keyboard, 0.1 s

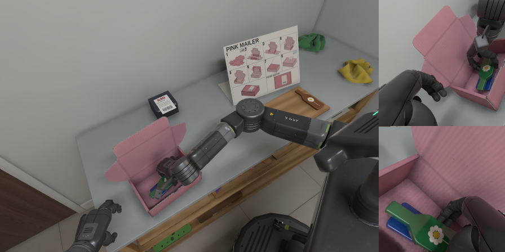R -143 772 344, 0 100 0, -71 0 70, 48, tips 15 15 124, 24 78 125, 6 78 125, -10 42 56, -22 41 51. L -265 621 146, -1 97 26, 4 26 -97, 50, tips 15 -15 124, 23 -79 125, 7 -79 125, -10 -40 66, -21 -39 59. Base. Camera 1561, -6 78 62, 100 8 0

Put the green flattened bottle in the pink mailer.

R> f3 x15 thumb 0 -3 2 index 0 2 1 middle 0 1 0 little -1 1 0 L> x1
